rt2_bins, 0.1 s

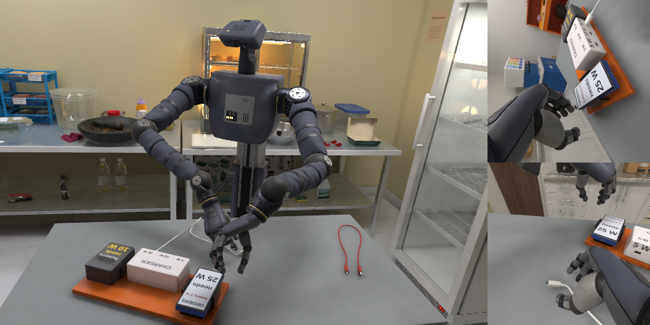R 534 151 46, -18 54 -82, 95 31 0, 25, tips 15 19 125, 15 75 125, 6 43 74, -10 40 66, -21 39 59. L 759 219 127, 54 20 -82, -35 94 0, 28, tips 15 -25 124, 21 -68 125, 4 -68 125, -12 -69 122, -28 -71 109. Base. Camera 1413 431 666, -89 -27 -35, -31 95 6

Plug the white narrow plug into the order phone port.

0 128 130 126 128 128 135 205 128 133 128 128 124 128 128 128 128 128 128 128 128 128 128 128 128 128 128 128 128 181 128 128 128 128 128 128 128 128 128 128 128 128 128 128 128 128 128 128
